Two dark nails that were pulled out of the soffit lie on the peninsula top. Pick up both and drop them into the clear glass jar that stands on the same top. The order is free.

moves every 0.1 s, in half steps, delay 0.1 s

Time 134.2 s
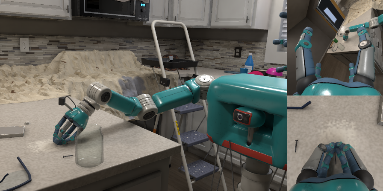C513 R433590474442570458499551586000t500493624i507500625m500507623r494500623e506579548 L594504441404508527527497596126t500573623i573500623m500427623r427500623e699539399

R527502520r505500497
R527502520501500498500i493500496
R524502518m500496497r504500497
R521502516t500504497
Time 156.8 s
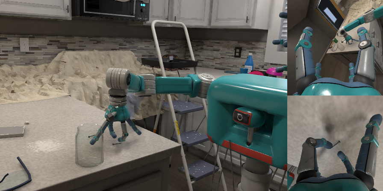C513 R482591477500600500443500582022t500482611i593500612m500518611r408500612e505555543 L594504441404508527527497596126t500573623i573500623m500427623r427500623e699539399

R500508500i502500498
Ri501500500
Rr495500496
R502502501r495500495
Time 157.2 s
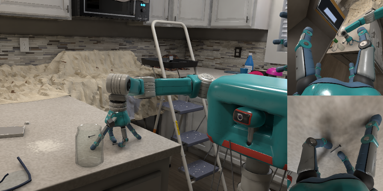C513 R482594477500600500443500582022t500482611i592500612m500518611r408500612e505556544 L594504441404507527527497596126t500573623i573500623m500427623r427500623e699539399

Ri503500497r495500495
Rt500502501i504500496m500498501r497500497
Rt500504500i503500497m500495500r498500498
hold
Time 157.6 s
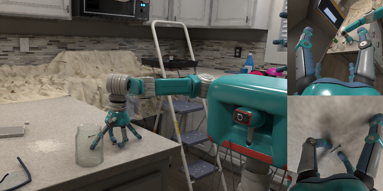C513 R482594477500600500443500582021t500483611i595500610m500517611r406500610e505557544 L594504441404508527527497596126t500573623i573500623m500427623r427500623e699539399

Rt500504500m500495500
Rt500504501m500496501
Rm500496501
Rt500504501m500496501
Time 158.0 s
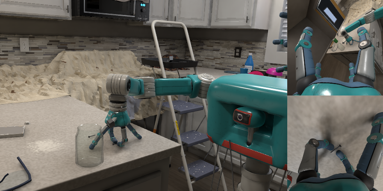C513 R482594477500600500443500582011t500488610i596500608m500512611r406500611e505557544 L594504441404508527527497596126t500573623i573500623m500427623r427500623e699539399

Rt500504500m500495500
Rt500504500m500495500
Rt500504500m500495500
Rt500504501m500496501
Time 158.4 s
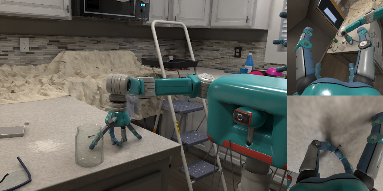C513 R482594477500600500443500582002t500492611i596500608m500507611r406500611e505557544 L594504441404508527527497596126t500573623i573500623m500427623r427500623e699539399

Rt500500499i500500501m500499499r498500498
Rt500502498i498500502m500496496r501500500
R500496500i495500504r503500502
R500488500t500503498i495500504m500495497r504500503
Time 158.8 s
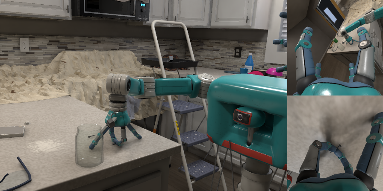C513 R482594477500600500443500582000t500494610i596500608m500505610r407500611e505557544 L594504441404508527527497596126t500573623i573500623m500427623r427500623e699539399

R500480500i495500504r504500503
R502478501i495500504
R502478501i495500504
R502478501i494500504r499500499
